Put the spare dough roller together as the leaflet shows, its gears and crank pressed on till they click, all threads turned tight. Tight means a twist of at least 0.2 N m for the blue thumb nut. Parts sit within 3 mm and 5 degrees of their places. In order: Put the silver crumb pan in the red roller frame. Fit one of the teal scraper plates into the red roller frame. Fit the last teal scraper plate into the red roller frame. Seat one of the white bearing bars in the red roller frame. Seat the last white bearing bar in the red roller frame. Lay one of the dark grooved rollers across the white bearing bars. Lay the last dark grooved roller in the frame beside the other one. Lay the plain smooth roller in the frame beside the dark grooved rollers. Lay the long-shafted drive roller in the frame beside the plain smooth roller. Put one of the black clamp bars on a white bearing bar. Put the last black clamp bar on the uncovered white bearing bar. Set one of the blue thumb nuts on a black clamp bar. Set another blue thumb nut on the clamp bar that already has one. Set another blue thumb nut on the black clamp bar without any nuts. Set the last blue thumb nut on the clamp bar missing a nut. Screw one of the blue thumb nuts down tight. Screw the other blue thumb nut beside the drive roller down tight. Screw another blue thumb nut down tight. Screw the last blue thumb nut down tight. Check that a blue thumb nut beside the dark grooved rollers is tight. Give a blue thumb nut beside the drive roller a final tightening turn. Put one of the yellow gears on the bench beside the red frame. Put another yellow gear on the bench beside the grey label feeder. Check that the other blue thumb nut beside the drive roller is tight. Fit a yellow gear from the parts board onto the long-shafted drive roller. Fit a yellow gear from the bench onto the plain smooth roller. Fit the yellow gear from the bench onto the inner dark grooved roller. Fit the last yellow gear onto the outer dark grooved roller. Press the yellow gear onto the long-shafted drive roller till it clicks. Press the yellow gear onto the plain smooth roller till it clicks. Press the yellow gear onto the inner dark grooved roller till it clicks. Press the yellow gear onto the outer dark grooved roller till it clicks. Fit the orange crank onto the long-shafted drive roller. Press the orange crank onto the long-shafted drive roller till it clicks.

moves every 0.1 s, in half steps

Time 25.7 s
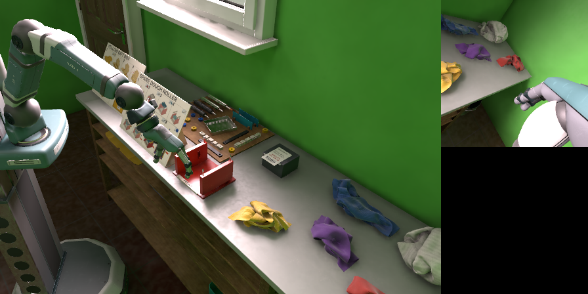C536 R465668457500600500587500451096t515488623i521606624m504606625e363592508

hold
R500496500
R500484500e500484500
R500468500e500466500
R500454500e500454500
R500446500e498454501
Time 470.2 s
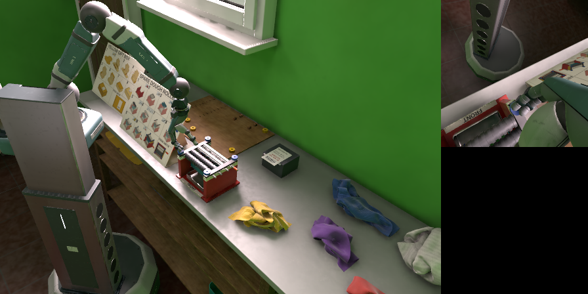C536 R469709537549580465435560547078t515499625i521591626m504593625e400590550

R480506486500628500500
R476506491500628500500i500506500
R474508494500628500500i500507499m501502501
R474508501500628500500i500509499
R474508505500626500500i501510498m500503501
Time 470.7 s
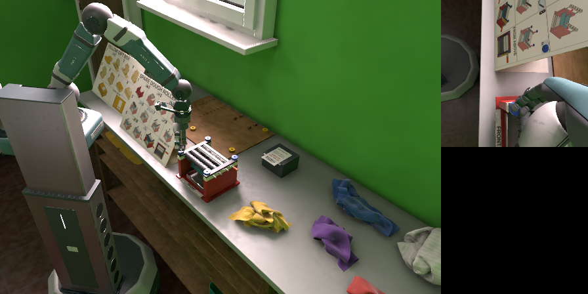C536 R462709534496580440505560580077t515499625i521589626m504593625e401591549

R476510512500628500500i501511498
R481510516500628500500i500511498
R486512520500628500500i500512498m500505500
R489512524499628502500i500513498
R494512526501628503500i501515498
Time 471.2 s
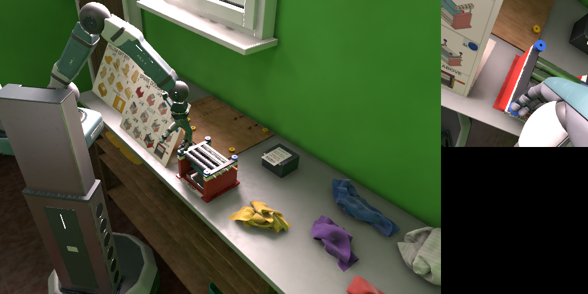C536 R455709541443580484578559521077t515499625i521589626m504592625e400590548

R501512526501628503500m501506501
R508512524501628503500i501517497m501507501
R512514524501626503500i501518497
R518514520501626503500i501519496m501508500
R521514517500628504500
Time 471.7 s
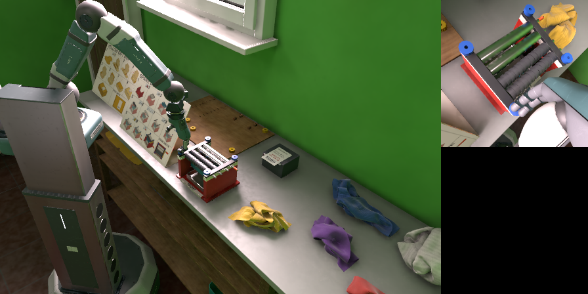C536 R457709548457581540560559446077t515499625i521589626m504592625e397588548

R525514512502628505500i501520495m501509500
R528514506501626503500i502521495
R526516499501626503500i502521495
R526516495501628503500
R523516490501628503500i502521495
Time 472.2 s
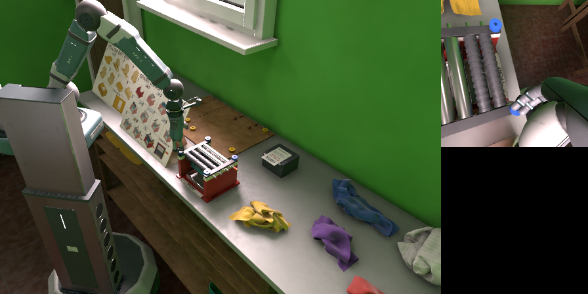C536 R467709549524580556470560426080t515499625i521592626m504595625e397588549

R521518485501628503500i501521494
R516518481500628500500i501521494
R512518479500620500500
R508518486501578498500m500504502
R504518495501532498500i501520495m500503502
